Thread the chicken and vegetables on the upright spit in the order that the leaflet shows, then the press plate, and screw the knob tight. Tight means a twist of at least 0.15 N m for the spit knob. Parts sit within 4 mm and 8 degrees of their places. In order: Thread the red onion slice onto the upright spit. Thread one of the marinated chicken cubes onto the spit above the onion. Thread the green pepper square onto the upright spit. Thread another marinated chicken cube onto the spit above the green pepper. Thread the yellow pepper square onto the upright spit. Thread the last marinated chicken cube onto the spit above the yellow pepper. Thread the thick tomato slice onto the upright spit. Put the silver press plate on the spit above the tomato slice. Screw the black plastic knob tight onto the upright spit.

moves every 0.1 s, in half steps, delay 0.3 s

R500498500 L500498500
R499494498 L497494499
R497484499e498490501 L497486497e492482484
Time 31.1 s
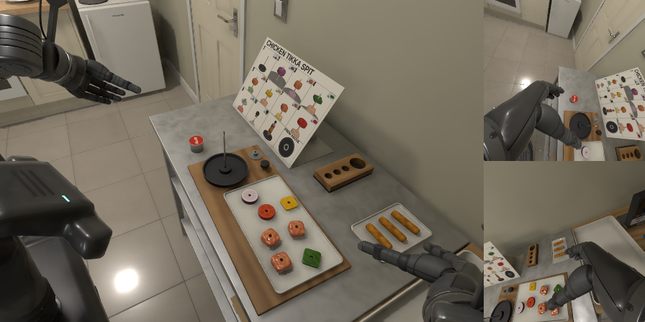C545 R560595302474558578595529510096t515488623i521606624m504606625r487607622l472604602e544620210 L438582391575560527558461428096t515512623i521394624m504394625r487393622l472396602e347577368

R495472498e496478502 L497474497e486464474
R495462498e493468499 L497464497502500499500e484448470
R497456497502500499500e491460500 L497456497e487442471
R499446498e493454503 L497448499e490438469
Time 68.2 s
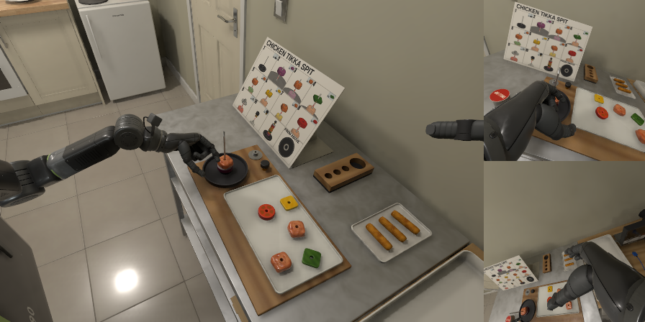C545 R560543302474558578595529511096t515488623i521606624m504606625r487607622l472604602e538567210 L484640381565565460448500415036t515488625i515418626m506457574r490460566l479460560e368638361

L583512428502490504500
L584512430503490503500
L585514427503492503500e584506467
L585512427502492504500e578488501
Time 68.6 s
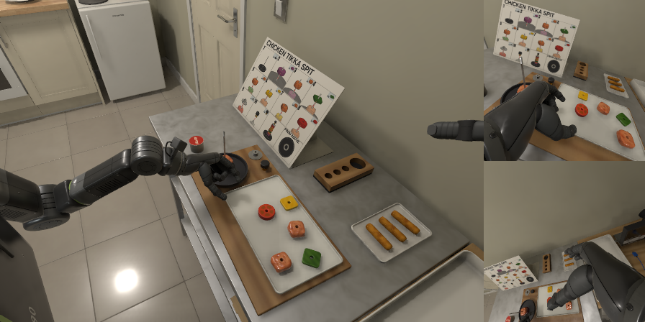C545 R561543302474558578595529511096t515488623i521606624m504606625r487607622l472604602e538567210 L499641367565567464452499412037t515489625i515417626m506457574r490460566l478461560e389647350

L582514431502492504500e577480515
L582514431501492502500e583474512
L579512432501492502500e585470507
L572510438503492503500e581474484
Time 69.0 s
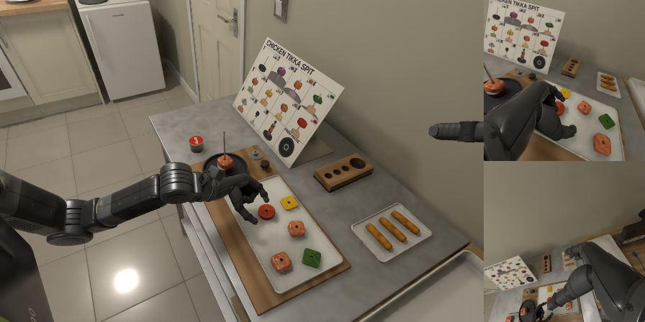C545 R561543302474557578595529511096t515488623i521606624m504606625r487607622l472604602e538567210 L518645352566569469458500409037t515489625i515417626m506457574r490460566l478461560e406646347

L552512456502494504500e559486470
L532514470501496502500e534494473
L512508488e514500487
hold
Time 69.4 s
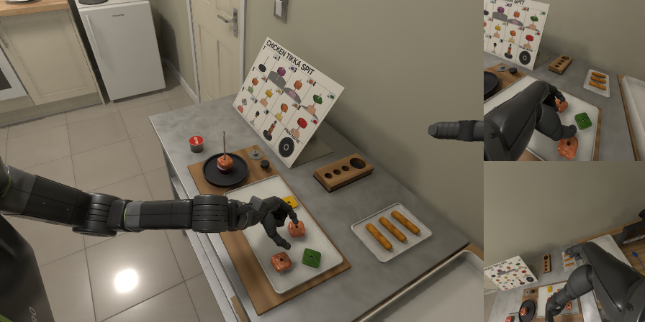C545 R561543302474558578595529511096t515488623i521606624m504606625r487607622l472604602e538567210 L535648338566571474464500407037t515489625i515417626m506457574r490460566l478461560e422641345

hold
L496498502
hold
hold
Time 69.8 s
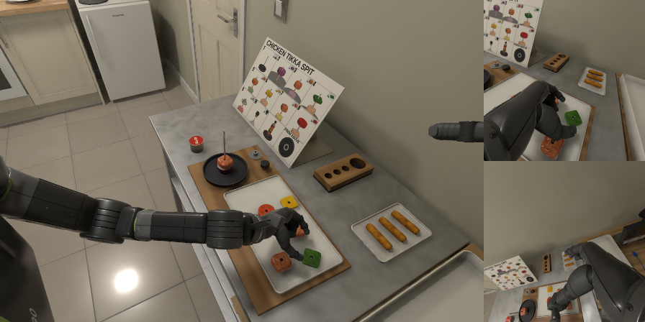C545 R561543302474558578595529511096t515488623i521606624m504606625r487607622l472604602e538567210 L538650336566571476465500406037t515489625i515417626m506457574r490460566l478461560e424641343

L509510496
L521526493
L528542489499500498500e517494490
L528548489e520486504
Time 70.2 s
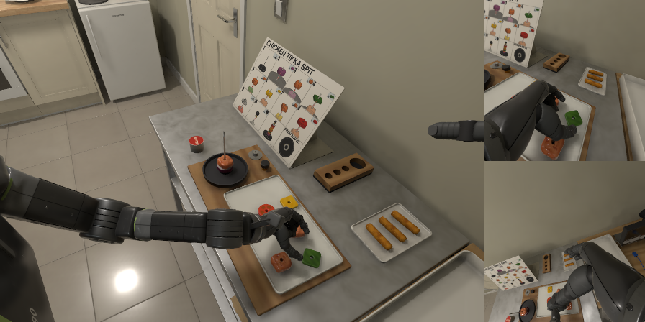C545 R561543302474557578595529511096t515488623i521606624m504606625r487607622l472604602e538567210 L539651336566571475465500406037t515489625i515417626m506457574r490460566l478461560e424641343

L519540493e514488507
L505528497
L497514499
hold
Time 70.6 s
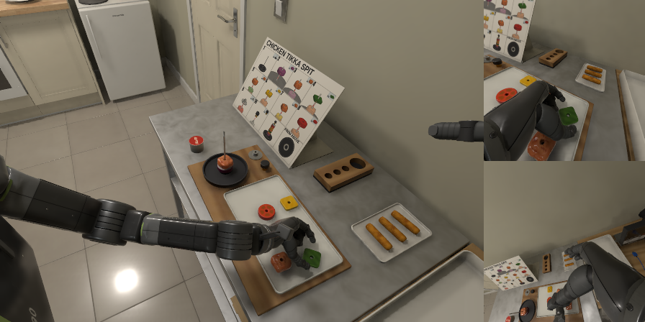C545 R561543302474557578595529511096t515488623i521606624m504606625r487607622l472604602e538567210 L544659334566571475465500406037t515489625i515417626m506457574r490460566l478461560e428639342

hold
Lt498498500i499502500
Lt499492500i500508500
Lt499489500i500511500
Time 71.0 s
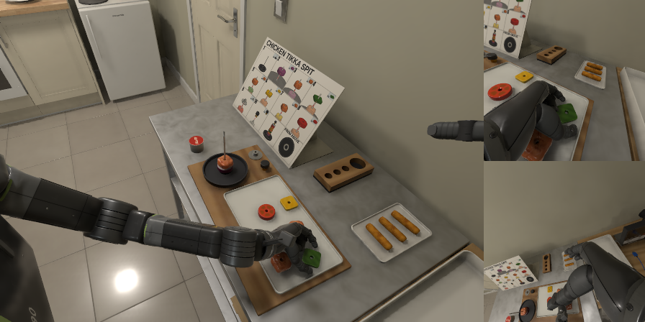C545 R561543302474557578595529511096t515488623i521606624m504606625r487607622l472604602e538567210 L545662334567570475465500406037t516488625i515417626m506457574r490460566l478461560e428639342

Lt499489500i500511500
Lt498490500i499512500
Lt499499499i500505499
Lt499498499i500505499m500500498r500499498l501499498
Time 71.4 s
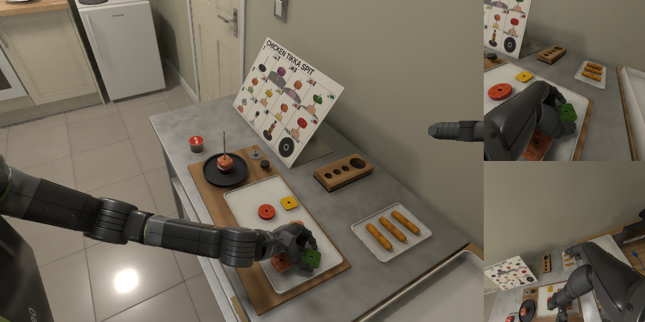C545 R561543302474557578595529511096t515488623i521606624m504606625r487607622l472604602e538567210 L545662334567570475465500406024t517480625i516425626m506457574r490460566l478461560e428639342

L496500502i500505498m500500497r500500497
L496488500t499495499i500506499m500500497r500500497l501500497
L495472503m500500497r500500497l500500498
L490446511
L481428524
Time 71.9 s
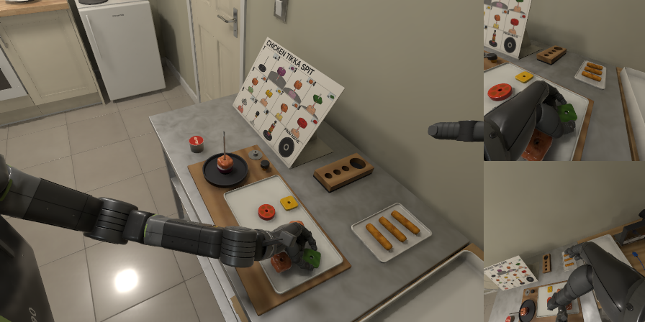C545 R561543302474557578595529511096t515488623i521606624m504606625r487607622l472604602e538567210 L545661334566571475465500406024t516480624i515427625m506456571r490460563l479461557e428639342

L465424543t501495499m500500499r500499499l500499499e488490545
L451430560e473490557
L445432572e466488560
L443434573e465486558
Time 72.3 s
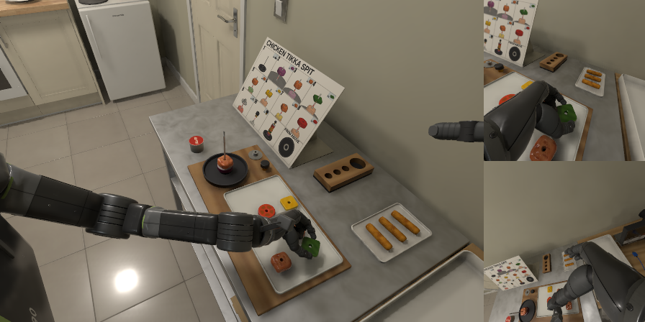C545 R561543302474557578595529511096t515488623i521606624m504606625r487607622l472604602e538567210 L541648338566571475465500406023t515480624i515427626m506456569r490459561l479460556e427638347

L443438573e463484557
L443440571e462482555
L442442573
L439448577
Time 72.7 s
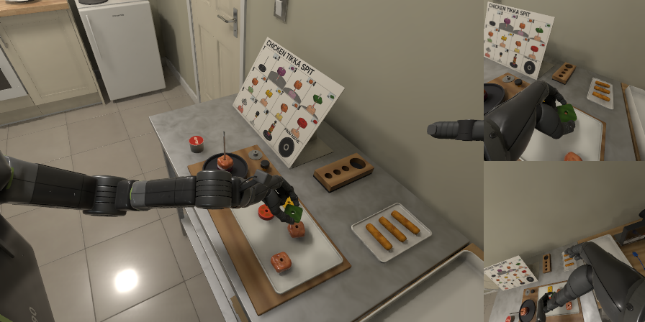C545 R561543302474558578595529511096t515488623i521606624m504606625r487607622l472604602e538567210 L530635354566571475465500406023t516480624i515427626m506456569r490459561l478460555e419635360

L438454580
L436458580500502500500e442472551
L433464584e435470550
L435468583e432470543
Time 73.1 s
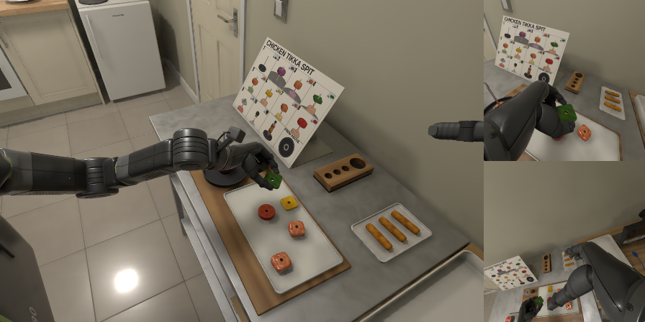C545 R561543302474557578595529511096t515488623i521606624m504606625r487607622l472604602e538567210 L517624370566571475465500406023t516480624i515427626m506456569r490459561l478460555e409631371

L435474583e431472537
L433474584
L434482581
L438488575
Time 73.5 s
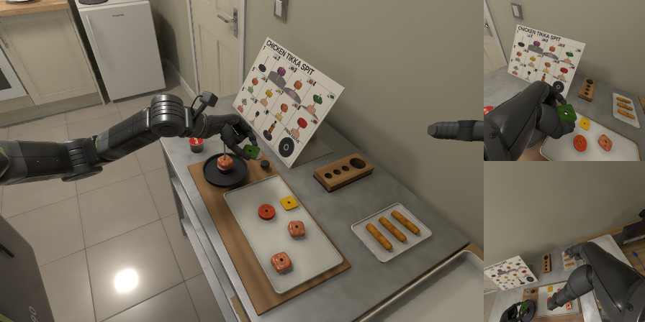C545 R561543302474557578595529511096t515488623i521606624m504606625r487607622l472604602e538567210 L504617388566571475464500407023t516480624i515427626m506456569r490459561l478460555e395625380

L450498563
L461508549
L479512525
L491514509
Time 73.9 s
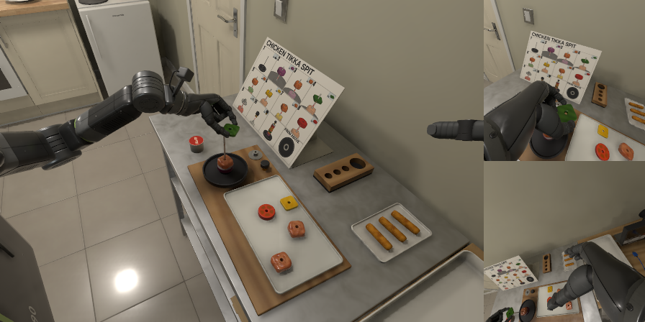C545 R560543302474558578595529511096t515488623i521606624m504606625r487607622l472604602e538567210 L491615403566571475464500407023t516480624i515427626m506456569r490459561l478460555e381620384

hold
L499502498
hold
hold
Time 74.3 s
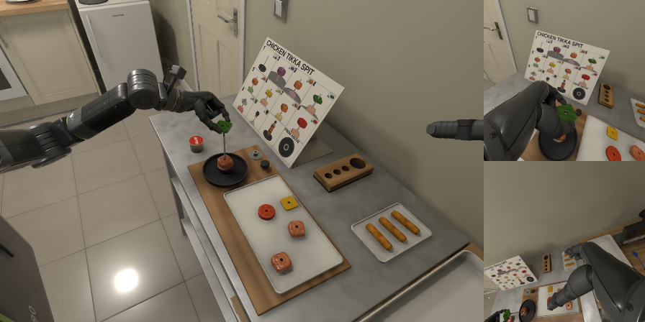C545 R561543302474558578595529511096t515488623i521606624m504606625r487607622l472604602e538567210 L489618407566571475464500407023t516480624i515427626m506456569r490459561l478460555e377619384

L499506498
L500512500
L500518500
L497520499
L497530499
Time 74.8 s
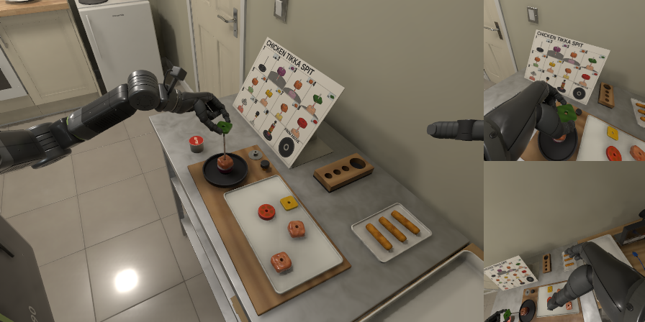C545 R561543302474558578595529511096t515488623i521606624m504606625r487607622l472604602e538567210 L489619407566571475464500407023t516480624i515427626m506456569r490459561l478460555e377620383

L497544499
L499566498
L499582498e485522478
L497582499
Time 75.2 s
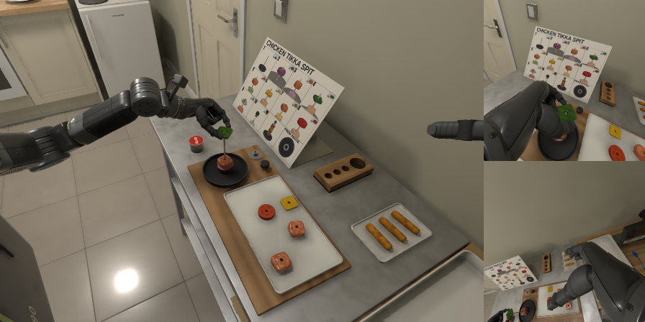C545 R561543302474558578595529511096t515488623i521606624m504606625r487607622l472604602e538567210 L489625407566571475464500407023t516480624i515427626m506456569r490459561l478460555e376623381

L497568499
L497548499
L497530499t500496500i500504500
L497514499t500499500i500501500
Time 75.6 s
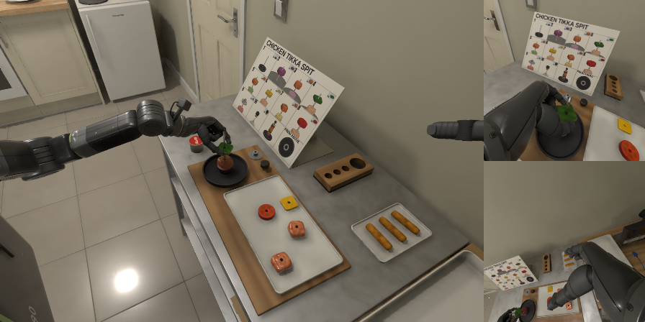C545 R561543302474558578595529511096t515488623i521606624m504606625r487607622l472604602e538567210 L489642407566571475464500407023t516480624i515427626m506456569r490459561l478460555e373627376

Lt500501500i500499500
Lt500501500i500499500
Lt500502500i500498500
Lt500503500i500497500
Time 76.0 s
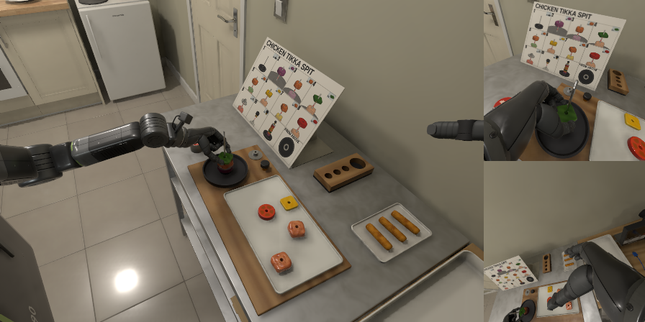C545 R561543302474558578595529511096t515488623i521606624m504606625r487607622l472604602e538567210 L489648407566571475464500407024t516481624i515427626m506456569r490459561l478460555e373629375

Lt500506500i500493500m500500501r500500501l500500501
Lt500506500i500493500m500500503r500500502l500500502
Lm500500504r500501503
Lm500500504r500501503l500500502
Lr500500502
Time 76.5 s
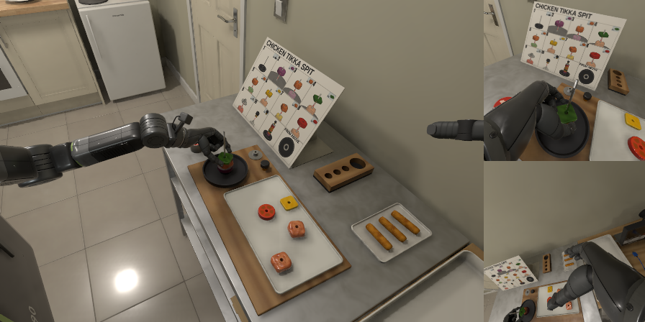C545 R561543302474558578595529511096t515488623i521606624m504606625r487607622l472604602e538567210 L489648407566571475464500407033t516486624i515420626m506457570r490459562l478460556e373629375

Lr500500502
Lt499501500m500500501l500501501
hold
Ll501501501
L496498500
L485490505
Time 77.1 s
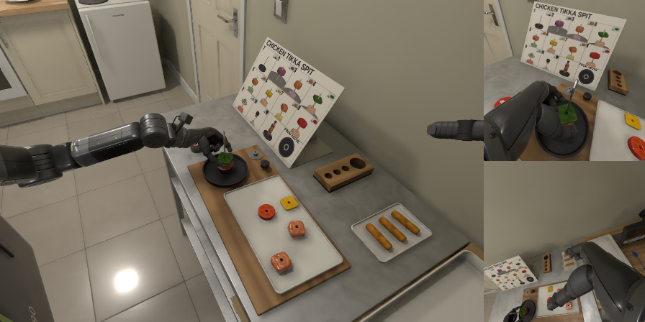C545 R561543302474558578595529511096t515488623i521606624m504606625r487607622l472604602e538567210 L489648407566571475464500407037t515489624i515418626m506457574r490460566l478461559e373629375

L468482506500502500500
L452476491499506498500
L446476465497510499500
L469484433497514499500
L502496409498518496500
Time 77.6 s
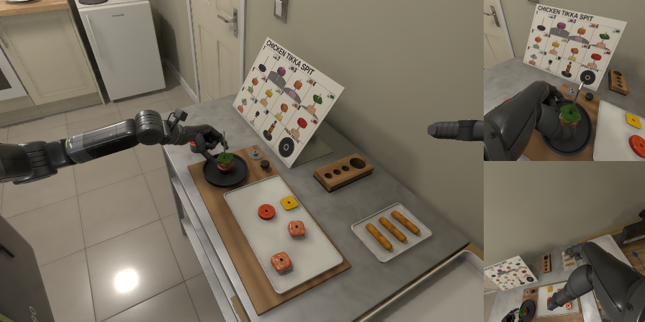C545 R561543302474558578595529511096t515488623i521606624m504606625r487607622l472604602e538567210 L483645407566570473462500407037t515489624i515418626m506457574r490460566l479461559e367626376

L530502402498520496500
L547504406497522497500
L558504411497522497500
L561504414496522495500
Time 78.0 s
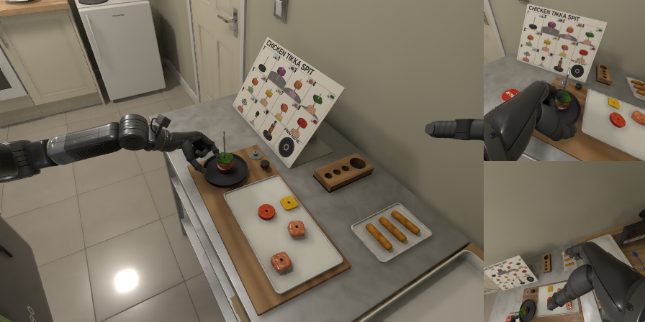C545 R560543302474558578595529511096t515488623i521606624m504606625r487607622l472604602e538567210 L482643390563569465452500412037t515489624i515418626m506457574r490460566l479461559e362626373

L562502416496522495500
L563502418498522496500e565520492
L566502419498522496500
L564502420497520497500
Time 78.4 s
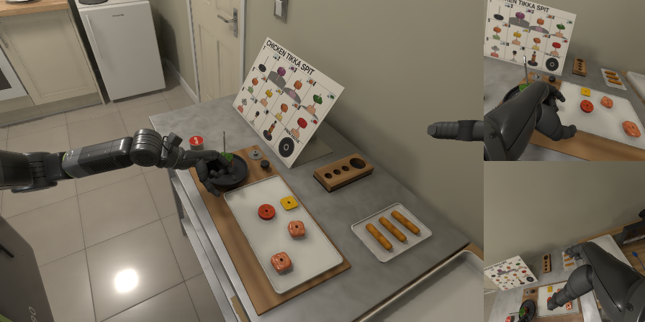C545 R561543302474558578595529510096t515488623i521606624m504606625r487607622l472604602e538567210 L494645371559566453438499421037t515489624i515418626m506457574r490460566l479461559e374633371

L566502419497522497500
L566502419498522496500
L561502423497520495500
L553502429497518495500
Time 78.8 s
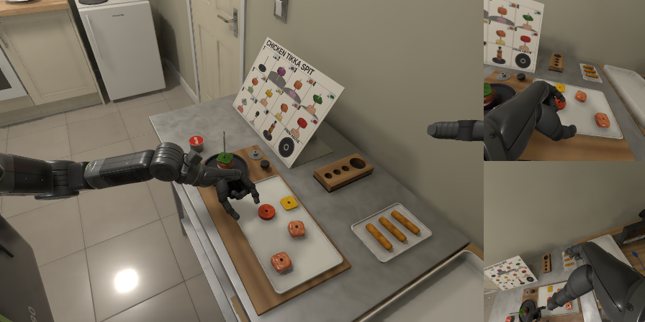C545 R561543302474558578595529511096t515488623i521606624m504606625r487607622l472604602e538567210 L509645353551564443426499432037t515489624i515418626m506457574r490460566l479461559e389636368

L538506449498512496500
L523510469499508498500
L508506488
hold
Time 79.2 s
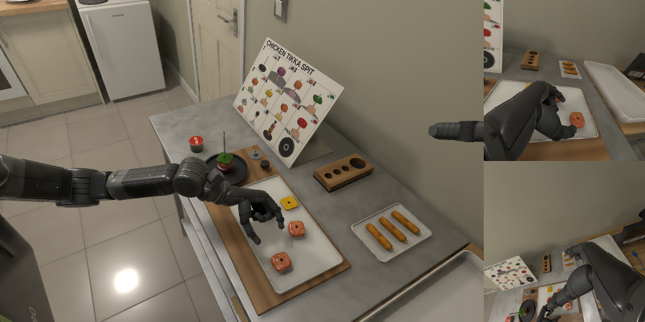C545 R561543302474558578595529510096t515488623i521606624m504606625r487607622l472604602e538567210 L521647338545562436418500442037t515489624i515418626m506457574r490460566l479461559e402638364

hold
hold
hold
hold
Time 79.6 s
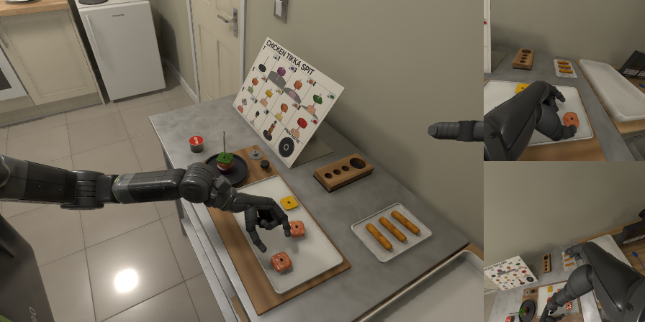C545 R561543302474558578595529511096t515488623i521606624m504606625r487607622l472604602e538567210 L522648337545562435417500444037t515489624i515418626m506457574r490460566l479461559e404638363

L504512489
L510526480
L516542473
L516550473
L510546480
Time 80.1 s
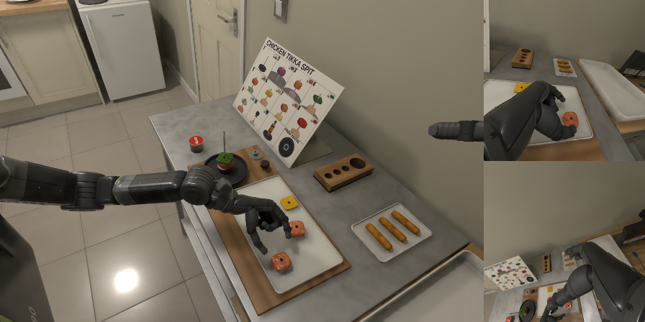C545 R561543302474557578595529511096t515488623i521606624m504606625r487607622l472604602e538567210 L523651335544562435417500444037t515489624i515418626m506457574r490460566l479461559e405639361

L503530492
hold
L496502502
hold
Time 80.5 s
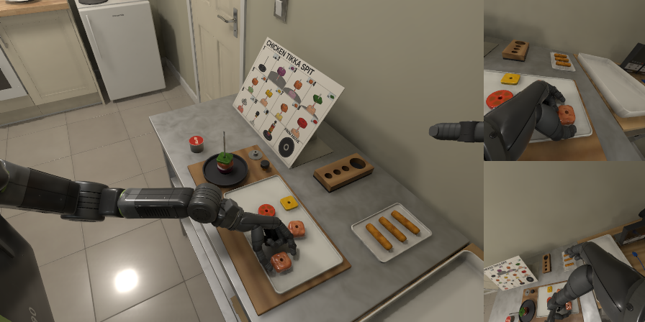C545 R561543302474557578595529511096t515488623i521606624m504606625r487607622l472604602e538567210 L526660330544562435417500444037t515489624i515418626m506457574r490460566l479461559e406642356

Lt500494500i500504499
Lt500489500i500510499
Lt500488500i500512500
Lt500489500i500512500
Lt501500500i501502500
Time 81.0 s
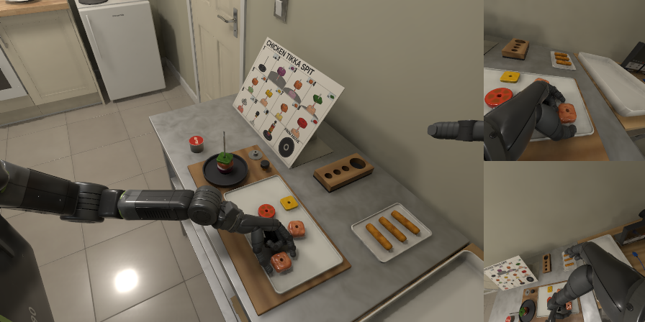C545 R561543302474558578595529511096t515488623i521606624m504606625r487607622l472604602e538567210 L526660331545562435417500444033t515486624i515420625m506457574r490460566l479461559e406642356

Lt501496499i501505499m500500498r500500498l500500499
Lt501491498i502509498m500500497r500500497l500500497
Lt500489498m500500497l501500497
Lt500487498i501512498m500500497r500500497
Lm500500497r500500497l501499498
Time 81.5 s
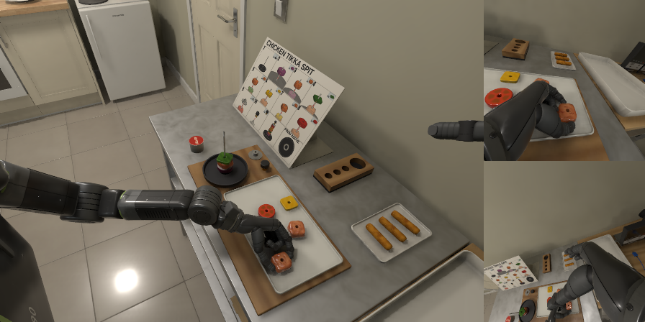C545 R561543302474557578595529511096t515488623i521606624m504606625r487607622l472604602e538567210 L526660331545562435417500444025t515481625i515426626m506457573r490460564l479461558e406642356

Lm500500497l500500498
Lt501488498m500500497r500500497l500500498
Lm500500497l500500498
L498488501m500500497r500499497l500499498
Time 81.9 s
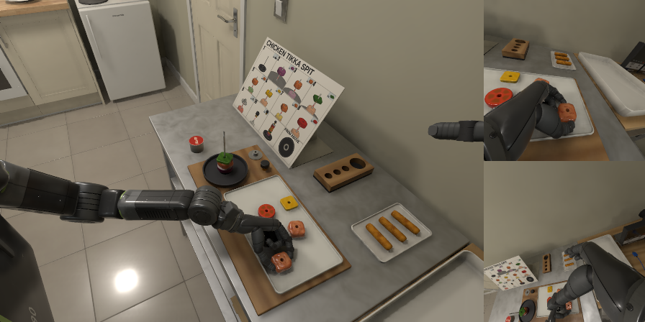C545 R561543302474557578595529511096t515488623i521606624m504606625r487607622l472604602e538567210 L526660331545562435417500444024t515480625i515427626m506457568r490460561l479460555e406642356

L498470501e505492511
L492446512m500499497l500499498
L483426530r499499499
L473416550500498500500
L464424565
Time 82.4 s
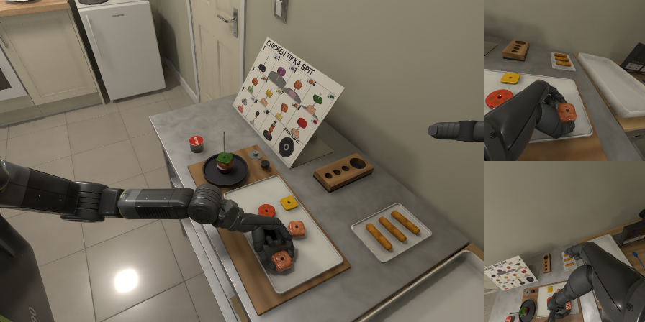C545 R561543302474557578595529511096t515488623i521606624m504606625r487607622l472604602e538567210 L526656331545562435417500444024t515480625i515427626m506456565r491459558l479460553e407640358

L460428576498498501500r500499499l500499499
L458430581
L459434583500498500500
L457438584
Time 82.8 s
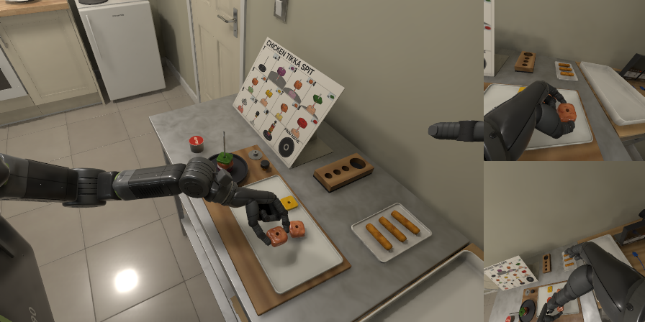C545 R561543302474557578595529511096t515488623i521606624m504606625r487607622l472604602e538567210 L520641342545562436418500442024t515480625i515427626m506455563r490459557l478459551e402634369

L456440586500498500500
L455446587500498500500
L452454591500496500500
L451460593
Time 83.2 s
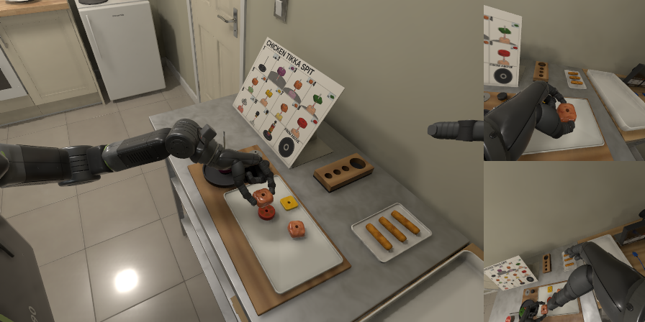C545 R561543302474557578595529511096t515488623i521606624m504606625r487607622l472604602e538567210 L512627360546562436419500441024t515480625i515427626m506455563r490458556l478458551e395626379

L450466596500498500500
L451470598500498500500
L452474595499496498500
L453480593
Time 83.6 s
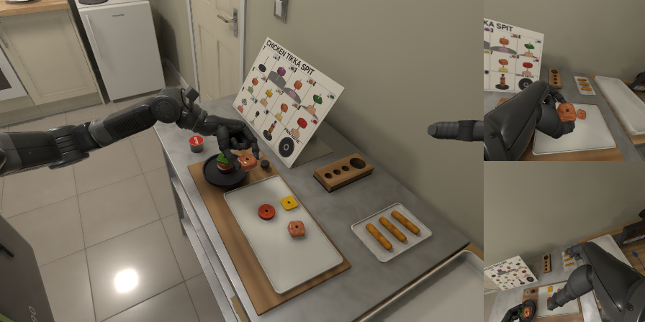C545 R561543302474557578595529511096t515488623i521606624m504606625r487607622l472604602e538567210 L501617382548562438421500439024t515480625i515427626m506455563r490458556l478458551e386618386

L460494580500498500500
L469504565
L477510541
L487512519
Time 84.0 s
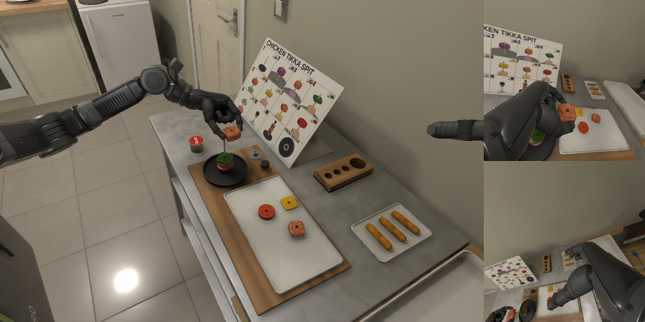C545 R561543302474558578595529511096t515488623i521606624m504606625r487607622l472604602e538567210 L492614400549561438422500438024t515480625i515427626m506455563r490458556l478458551e380613388

L495510503
L499506498
hold
L499498498
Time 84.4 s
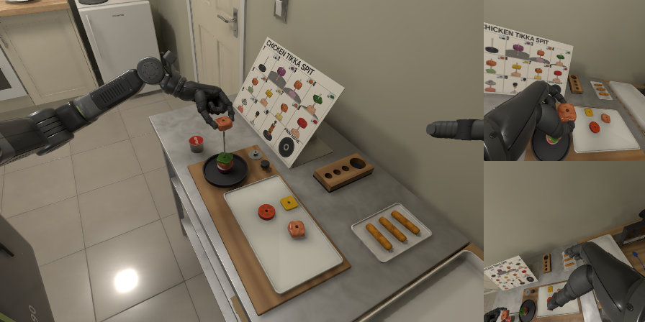C545 R561543302474558577595529511096t515488623i521606624m504606625r487607622l472604602e538567210 L488616408549561438422500437024t515480625i515427626m506455563r490458556l478458551e379613388

hold
L499502498
L499508498
L499516498
L497518499
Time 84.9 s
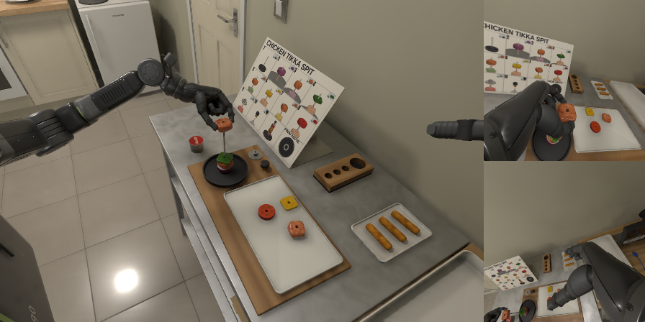C545 R561543302474558578595529511096t515488623i521606624m504606625r487607622l472604602e538567210 L489617408549561439422500437024t515480625i515427626m506455563r490458556l478458551e379613388

L497522499
L497530499
L499550498
L499570498
